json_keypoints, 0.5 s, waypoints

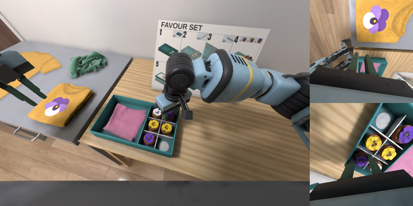R 448 -60 46, 0 1 -100, -49 87 0, 40. L 428 357 171, -7 -15 -99, 90 -43 0, 20. Base. Head 0 53. Camera 215 0 434, 60 0 -80, 0 -100 0
{"right": {"points": [447.3, -60.8, 165.9, 462.5, -86.3, 45.8, 432.7, -34.0, 46.0]}, "left": {"points": [436.5, 375.1, 289.1, 446.0, 348.1, 170.9, 410.0, 365.2, 170.8]}, "base": [0.0, 0.0, 0.000], "head": [0.001, 0.929]}

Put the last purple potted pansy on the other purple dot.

{"right": {"points": [447.2, -60.7, 165.2, 466.2, -92.7, 45.1, 429.0, -27.4, 45.4]}}
